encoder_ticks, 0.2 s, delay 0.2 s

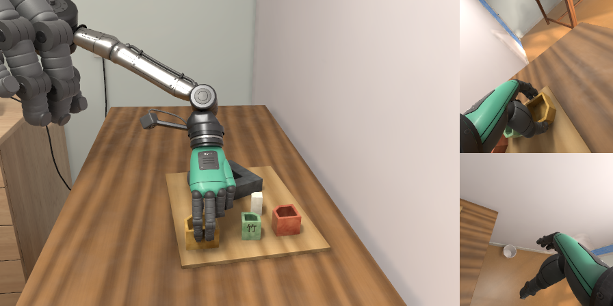R joints 130 17 -79 89 -97 99 -110, 496 32 1181, 0 0 -100, 100 0 0, 96, tips 15 -12 123, 21 106 124, 4 106 125, -13 107 122, -28 104 102. L joints -39 108 26 85 146 -54 -81, 499 405 844, 0 -1 -100, -45 89 -1, 52, tips 15 -12 124, 23 -78 125, 6 -78 125, -10 -40 60, -21 -40 54. Torso joints 197. Base. Camera 724 -172 1252, -27 88 -40, 95 30 3
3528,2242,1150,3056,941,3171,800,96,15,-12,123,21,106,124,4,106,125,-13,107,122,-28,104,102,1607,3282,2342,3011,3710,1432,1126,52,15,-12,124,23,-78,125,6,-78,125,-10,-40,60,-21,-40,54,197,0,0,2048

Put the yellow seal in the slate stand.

3528,2242,1150,3057,941,3171,801,96,15,-12,123,21,106,124,4,106,125,-13,107,122,-28,104,102,1619,3279,2338,3014,3704,1428,1135,37,17,-45,118,22,-61,123,6,-62,121,-10,-42,56,-21,-41,52,197,0,0,2048
